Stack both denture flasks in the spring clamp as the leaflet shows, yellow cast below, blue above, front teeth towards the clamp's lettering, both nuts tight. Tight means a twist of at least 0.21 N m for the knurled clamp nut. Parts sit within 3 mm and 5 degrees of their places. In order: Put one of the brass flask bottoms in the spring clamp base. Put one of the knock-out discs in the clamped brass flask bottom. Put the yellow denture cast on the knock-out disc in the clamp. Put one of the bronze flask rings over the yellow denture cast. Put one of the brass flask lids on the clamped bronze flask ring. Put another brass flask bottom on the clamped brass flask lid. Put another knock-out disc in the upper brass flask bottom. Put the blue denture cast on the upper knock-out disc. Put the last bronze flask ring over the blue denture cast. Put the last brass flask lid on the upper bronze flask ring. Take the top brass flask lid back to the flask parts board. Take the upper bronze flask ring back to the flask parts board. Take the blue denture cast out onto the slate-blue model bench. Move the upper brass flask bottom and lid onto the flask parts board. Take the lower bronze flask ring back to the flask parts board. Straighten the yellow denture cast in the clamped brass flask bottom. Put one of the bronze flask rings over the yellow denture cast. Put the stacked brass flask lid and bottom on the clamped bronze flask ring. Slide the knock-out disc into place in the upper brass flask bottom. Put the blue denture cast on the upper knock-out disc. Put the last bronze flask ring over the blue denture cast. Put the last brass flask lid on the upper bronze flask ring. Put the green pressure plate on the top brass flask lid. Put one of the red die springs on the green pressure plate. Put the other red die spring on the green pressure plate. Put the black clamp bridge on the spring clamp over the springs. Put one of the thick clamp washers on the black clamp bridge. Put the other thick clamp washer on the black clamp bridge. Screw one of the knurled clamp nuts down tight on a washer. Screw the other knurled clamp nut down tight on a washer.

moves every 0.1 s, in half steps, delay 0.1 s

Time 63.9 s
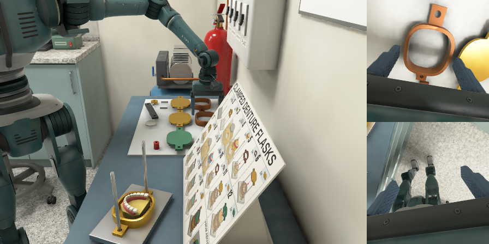C526 R388534374500600500423500436110e315491357 L524620516499600500400499501094e474520550

L500516500
L501508501
hold
hold
hold
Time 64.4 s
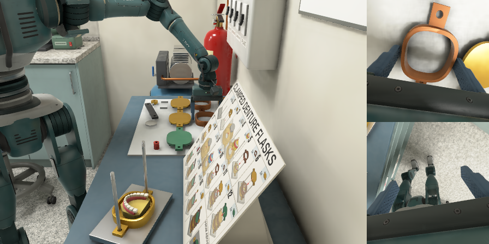C526 R388534374500600500423500436110e315491357 L524624516500600500400500501094e476521548

L499500499500502500460
L500500500500500500460
L500500500500500500460
hold
hold
hold
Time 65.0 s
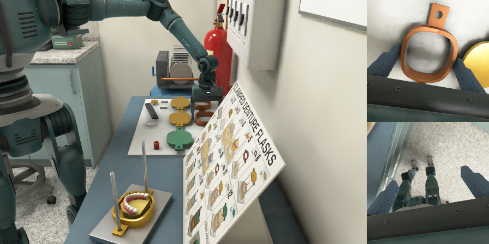C526 R388534374500600500423500436110e315491357 L524624516500600500400500502092e476521548

L500500500500500500460
L500500500500500500490
L500492500500500500490
L500480500500500500490
L496460487
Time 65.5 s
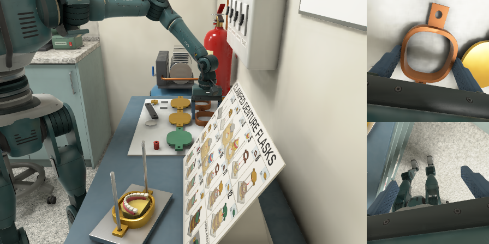C526 R388535374500600500423500436110e315491357 L523623516499600501400499502088e476521548

L487440468500502500500
L478428447500506500500
L470430430500506500500
L466440419501506501500
L464446414500506503500
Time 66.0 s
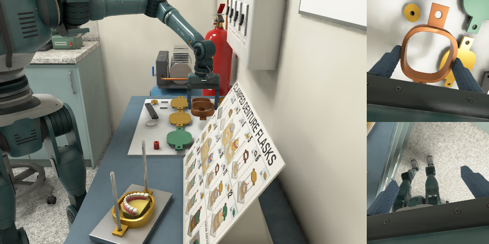C526 R388534374500600500423500436110e315491357 L518607502500600501400499505087e473519552

L464450411499506501500
L462454409500508500500
L461456411501508501500
L461458411500508503500
L461460408499508501500
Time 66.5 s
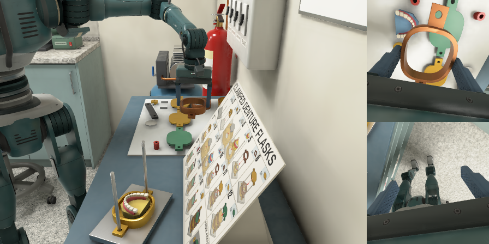C526 R388534374500600500423500436110e315491357 L508595477498600501401498512087e479520544

L460462406499508501500e533502439
L460464406500508503500e532500429
L462464407500508500500e530498426
L462468407500508500500e527494418
L461468405499508501500e522496414
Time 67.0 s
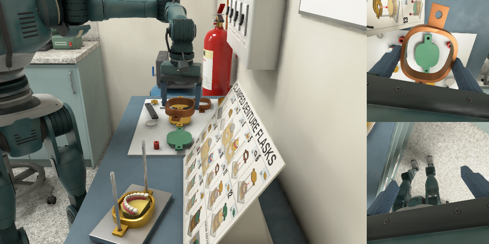C526 R388534374500600500423500436110e315491357 L498585451498600501402497519087e487521526

L460470406500508503500e518496410
L460472406499508501500
L460472404499508501500
L460474404499508501500
L460478404500508500500
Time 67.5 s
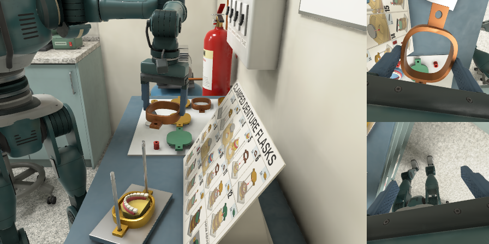C526 R388534374500600500423500436110e315492357 L487578424496600501404496527087e491520501

L461480402500506500500
L460484401499506501500
L458488402499506501500
L462498407500506500500
L466510414
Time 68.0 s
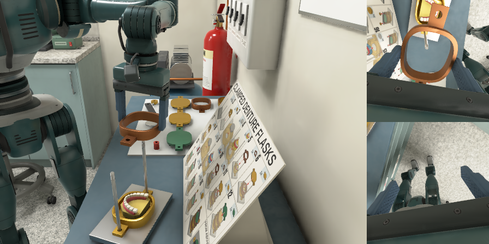C526 R388534374500600500423500436110e315491357 L476575396495600502406495532087e486519473

L474520437499502501500
L487522466497502500500
L498518489
hold
hold
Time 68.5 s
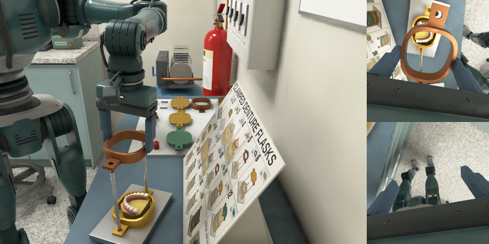C526 R388534374500600500423500436110e315491357 L471580384495600501406495534087e479522459

hold
L500498500
L500500500
L500504500500502500500
L500508500
L500508500
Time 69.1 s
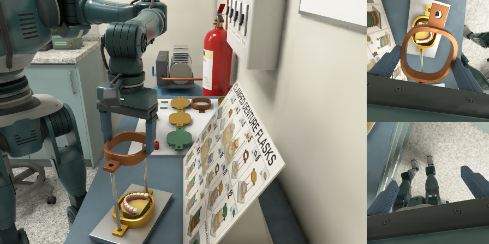C526 R388535374500600500423500436110e315492357 L472581384495600501407495535087e479522459

L500508500
L500508500
L500508500
L500512500
L501516499
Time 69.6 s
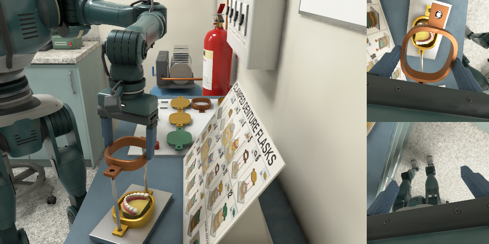C526 R388534374500600500423500436110e315492357 L472584384495600501407495535087e478523459

L503516500
L503514500
L503508500500500500500
L501502499
hold
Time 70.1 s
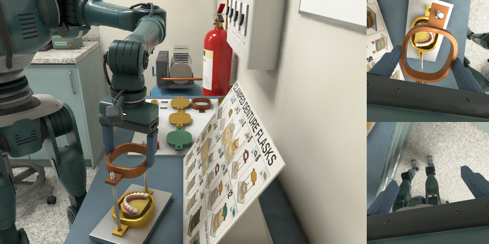C526 R388534374500600500423500436110e315492357 L472588384495600502406494535087e478526458

hold
L500510500499500496500
L499528501497500491500
L500548500497500494500
L500560500
L500566500
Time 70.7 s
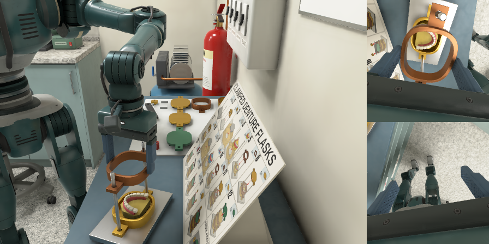C526 R388534374500600500423500436110e315492357 L472595384499600500406499535088e478528458

L500566500
L500566500
L501562499
L501540499
L500518500
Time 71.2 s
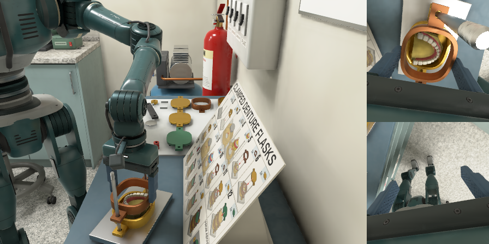C526 R388534374500600500423500436110e315492357 L471614385499600501406498535087e474538457

L500506500
L500502500
L501502499
hold
hold
L500504500500498500510
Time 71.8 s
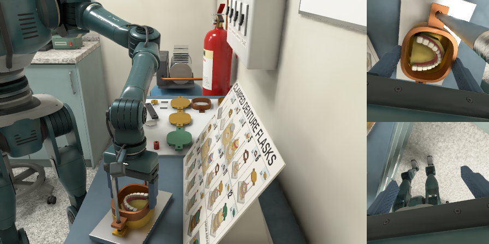C526 R388534374500600500423500436110e315491357 L471617385499600500406499535087e473539456

L500504500500498500508
hold
hold
L499498501
L500488500
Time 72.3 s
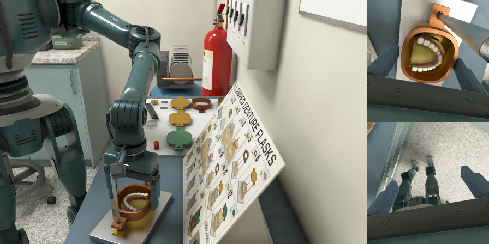C526 R388535374500600500423500436110e315492357 L472617384499600500406499535095e473540456

L503474503
L504452519
L508438539500498500500
L515448566500496500500
L519464588500494500500
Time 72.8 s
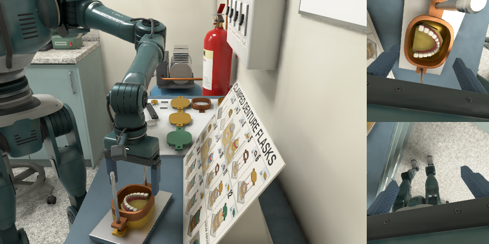C526 R388535374500600500423500436110e315492357 L472608389499600500406499534095e479534462

L522476600501492501500
L522486603501492501500e535480596
L520492604500492500500
L521496606500492500500
L521500606503492500500
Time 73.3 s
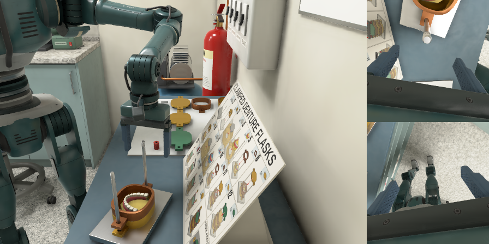C526 R388534374500600500423500436110e315491357 L478601415499600499404500527095e490529488

L522502603503492500500
L522506603501492501500
L523506604500490500500
L522506603501490499500
L522508603503492500500
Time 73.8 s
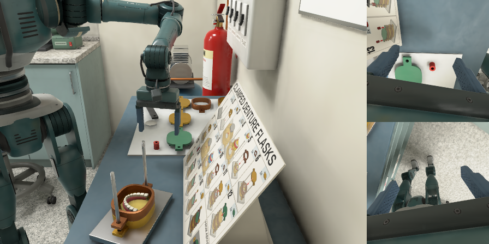C526 R388535374500600500423500436110e315491357 L484601445500600499402500519095e489526517

L523510601500492500500
L523512601500490500500
L522512600500490500500
L522514600500492500500
L520516601500492500500
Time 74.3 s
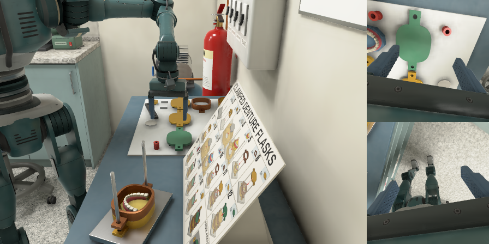C526 R388534374500600500423500436110e315491357 L490604473500600499401500510095e479522543

L522516600501492499500
L523520599501492499500e453484555
L523522599500494500500
L521524590500494500500
L515526578
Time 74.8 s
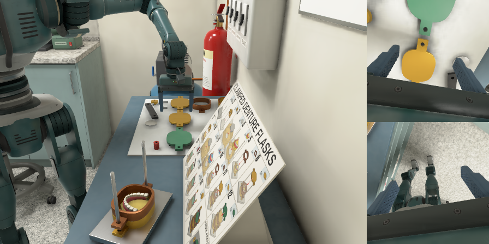C526 R388535374500600500423500436110e315491357 L495609502500600500400500504095e465516559

L514524553500496500500
L507518529
L502510511
hold
hold
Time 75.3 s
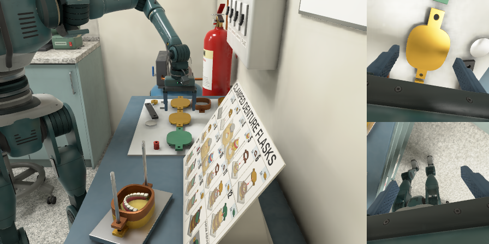C526 R388534374500600500423500436110e315491357 L498614515500600500400500501095e462514562

hold
L500510500500502500506
L500522500
L500532500
L500538500
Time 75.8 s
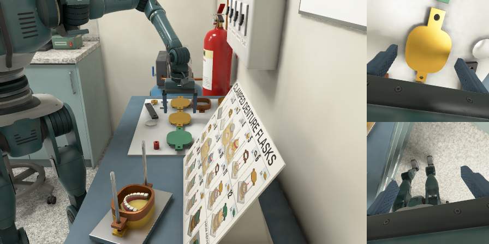C526 R388534374500600500423500436110e315491357 L498618515500600500400500502101e463514561

L499534499
L500524500501500499500
L500512500
hold
hold
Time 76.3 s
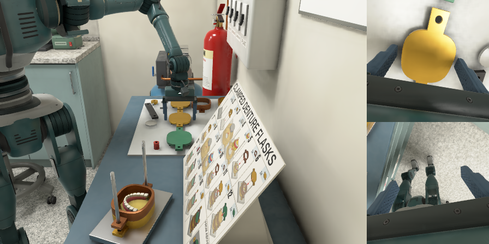C526 R388534374500600500423500436110e315491357 L498624515500600500400500502101e467516558

L500500500500500500460
L500500500500500500460
L500500500500500500460
L500500500500500500460
L500498500500500500490
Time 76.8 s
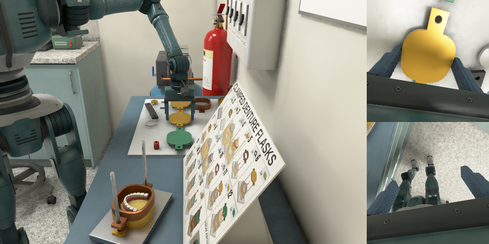C526 R388534374500600500423500436110e315491357 L498624515500600501400500502087e467516558

L500488500500500500490
L500472497500500500490
L497450479500502500500e482496516
L490434460500504500500e485500511
L487432439500506500500e499502501
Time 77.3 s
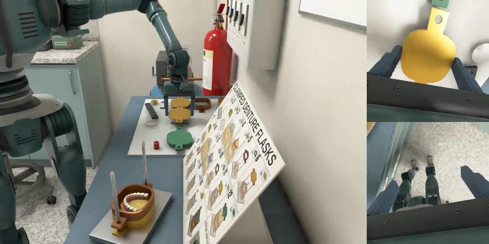C526 R388534374500600500423500436110e315491357 L497617512500600500400500503087e465515560

L483438426500506503500e515508486
L482442416499506501500e525512477
L479448413500506500500
L478452411500506500500
L479456410500508503500
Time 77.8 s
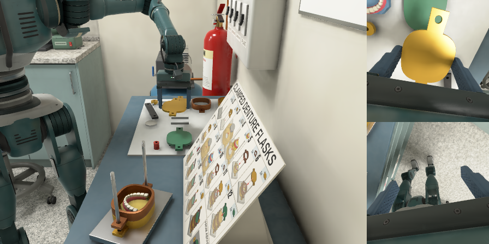C526 R388534374500600500423500436110e315491357 L493601489499600500400499508087e469517556

L479458407500508503500
L479460407500508500500
L479462407500508500500
L481464406500508503500
L480466404500508503500
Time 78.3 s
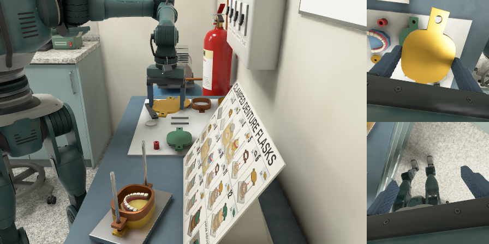C526 R388534374500600500423500436110e315491357 L487591463498600501401498515087e482521539

L478466406500508500500e533500409
L480468404500508500500e528494406
L478470403499508501500e521496405
L478472403499508501500e514496403
L478472403499508501500
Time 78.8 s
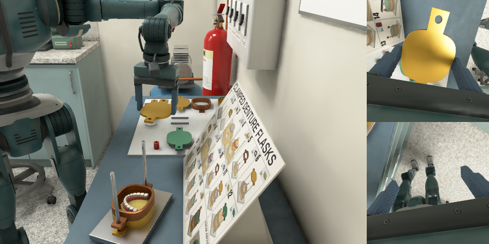C526 R388535374500600500423500436110e315491357 L482583436496600501403496523087e491522513

L480474404500508500500
L478476403500508500500
L477480401499508501500
L478484400499506501500
L480488399500506500500
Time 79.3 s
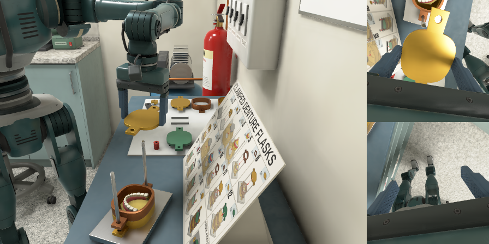C526 R388534374500600500423500436110e315491357 L476578408495600502405495530087e490521485

L480494402500506500500
L481506412
L484518427497504500500
L490522454
L498520480
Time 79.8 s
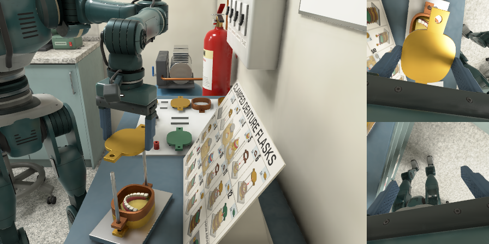C526 R388535374500600500423500436110e315491357 L471580385495600502406495534087e479522460

L503512494500500500500
hold
hold
hold
L501498501499500499500
hold
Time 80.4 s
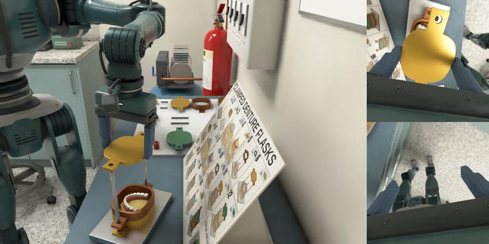C526 R388535374500600500423500436110e315491357 L471583383495600502406495534087e477523457

L500504500
L499508499
L500508500
L500506500
L500506500
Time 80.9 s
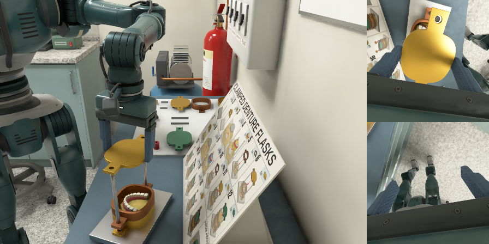C526 R388535374500600500423500436110e315491357 L471585383496600501406495535087e477524457

L500508500
L501512501
L501516501
L503516500
L501514499
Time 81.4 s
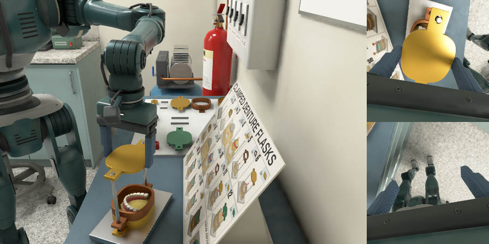C526 R388534374500600500423500436110e315491357 L471589383495600501406495535087e477526457

hold
hold
L503498500
hold
L503500500500500497500
L500510500497500491500
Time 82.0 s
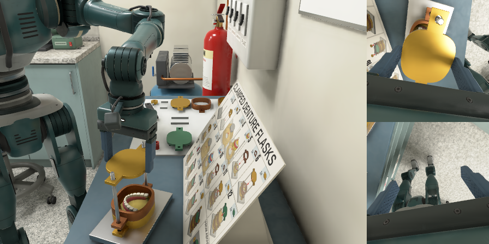C526 R388534374500600500423500436110e315491357 L471591383495600501406495535087e477527457

L500526500496500487500
L500550500
L500568500
L500576500
L500572500
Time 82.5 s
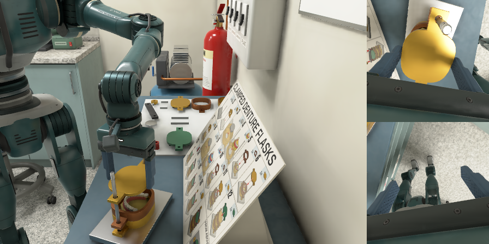C526 R388535374500600500423500436110e315491357 L471604383501600500406501535087e476532457

L500546500
L500518500
L500504500
L500502500
hold
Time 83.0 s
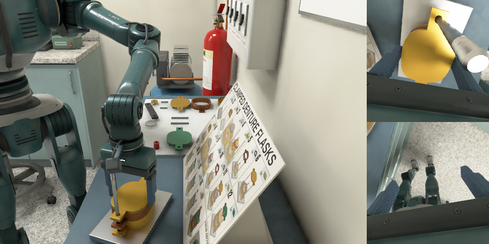C526 R388534374500600500423500436110e315491357 L471614383501600500406501535087e474538456

L500500500
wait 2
L500504500499500499510
L500504500499500499509
L500502500
hold
L500492500
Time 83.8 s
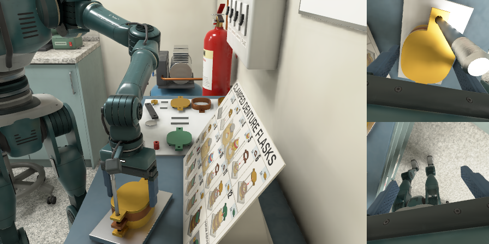C526 R388534374500600500423500436110e315491357 L471614383502600499406502535096e474538456

L500480500
L505464514499496501500
L513452540499488501500
L523454566496482501500
L529468587496480501500
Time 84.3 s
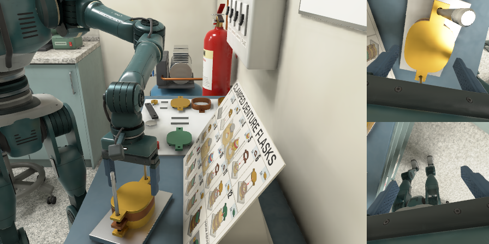C526 R388535374500600500423500436110e315491357 L472607387502600498405502531096e478534461

L534482599497476503500e547480606
L536490603494472503500e538482609
L536496603494472503500
L537500602494472503500
L537502602496468501500
